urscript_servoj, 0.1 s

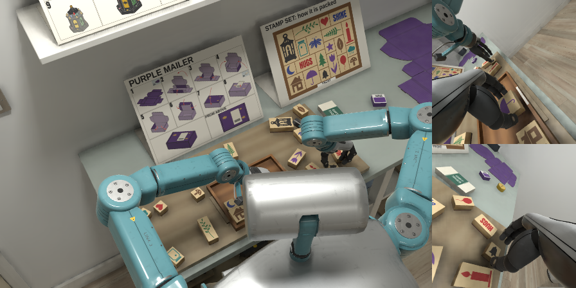R joints 114 54 -114 116 75 -108 153, 456 -355 73, 0 0 -100, -5 -100 0, 40, tips 15 19 124, 21 74 126, 4 74 125. L joints 111 14 -106 102 94 -38 4, 431 -86 83, 0 1 -100, -12 99 1, 43, tips 15 -17 124, 21 -75 125, 4 -75 125. Torso joints 230. Base. Camera -226 267 1182, 61 -22 -76, -39 -92 -5
servoj([1.9938, 0.9413, -1.9872, 2.0163, 1.3004, -1.8796, 2.6626]) # right
rq_move(148) # right
set_thumb([0.015, 0.019, 0.124]) # right
set_index([0.021, 0.074, 0.126]) # right
set_middle([0.004, 0.074, 0.125]) # right
servoj([1.9382, 0.2364, -1.8573, 1.7762, 1.6454, -0.6631, 0.0750]) # left
rq_move(141) # left
set_thumb([0.015, -0.017, 0.124]) # left
set_index([0.021, -0.075, 0.125]) # left
set_middle([0.004, -0.075, 0.125]) # left
set_torso([0.230])
set_base([0.000, 0.000, 0.0000])

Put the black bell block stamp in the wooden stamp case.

servoj([1.9868, 0.9394, -1.9898, 2.0149, 1.2940, -1.8745, 2.6646]) # right
servoj([1.9311, 0.2338, -1.8614, 1.7721, 1.6380, -0.6579, 0.0756]) # left
rq_move(180) # left
set_thumb([0.015, -0.028, 0.123]) # left
set_index([0.020, -0.068, 0.124]) # left
set_middle([0.004, -0.071, 0.124]) # left
